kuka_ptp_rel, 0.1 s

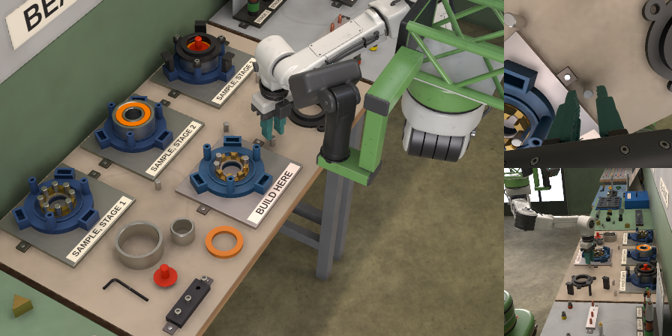R joints 71 93 -109 129 80 -74 -96, 734 -123 40, 1 0 -100, -42 -91 0, 25. Torso joints 404. Base. Camera 91 1066 1364, 35 -59 -73, -86 -51 0

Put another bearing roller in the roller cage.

PTP_REL {A1 -0.17, A2 -0.55, A3 -0.59, A4 -0.41, A5 -0.56, A6 0.15, A7 -0.09}
GRIP(9.6)
